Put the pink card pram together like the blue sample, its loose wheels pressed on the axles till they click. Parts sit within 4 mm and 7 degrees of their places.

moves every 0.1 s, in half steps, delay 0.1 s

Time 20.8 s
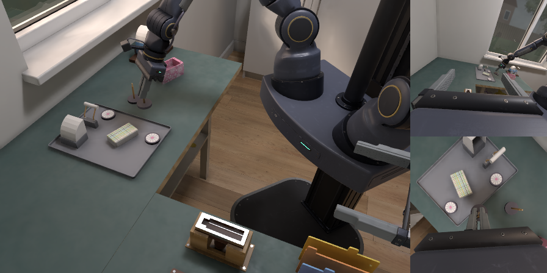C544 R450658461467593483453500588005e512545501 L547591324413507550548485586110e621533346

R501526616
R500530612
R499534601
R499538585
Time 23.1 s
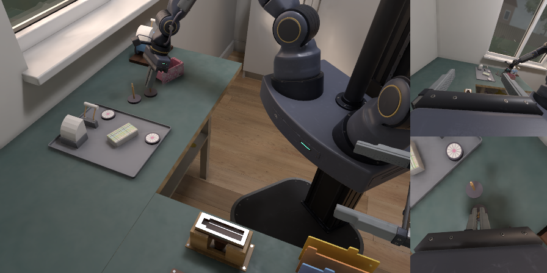C544 R450672494467593482452500588009e515557524 L547591324413507549548485586110e621533346

hold
hold
hold
R502490501e502492494
R502480501
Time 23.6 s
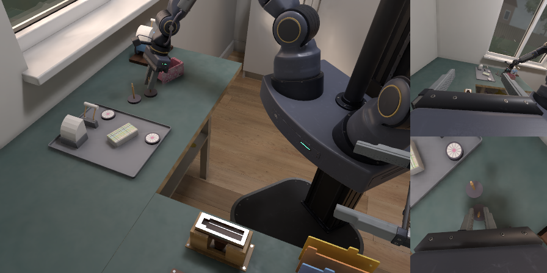C544 R450672494467593482452500588022e515557524 L547591324413507549548485586110e621533346

R500462500
R502450501
R502444501
R502444501500498500503
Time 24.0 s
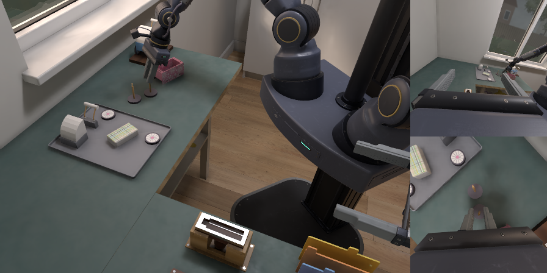C544 R450664494467593482452500588022e518553523 L547591324413507549548485586110e621533346

R501452502500492500500
R500464508498484501500
R501478513497474503500e525520544
R502488517497466503500e523540558
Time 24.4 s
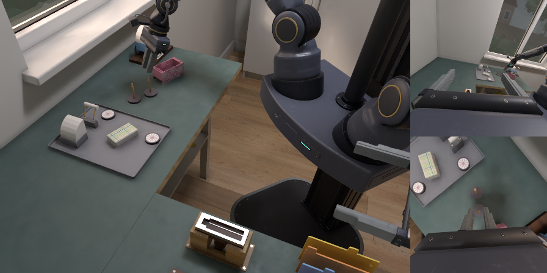C544 R450655494468592479445500583025e524550525 L547591324413507549548485586110e621533346

R501494519497460503500e522552564
R501494519495460505500
R502494517495460505500
R502496517495460503500
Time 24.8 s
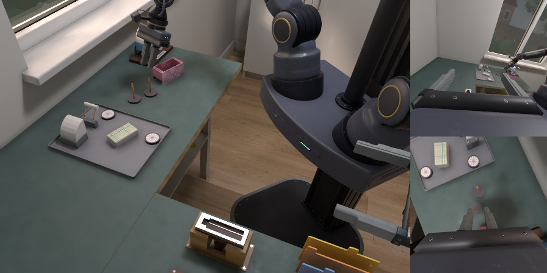C544 R450654498473591468424500565025e529559537 L547591324413507549548485586110e621533346

R502496515495462503500
R503498518495462503500
R503498518495460503500
R503498518495460503500
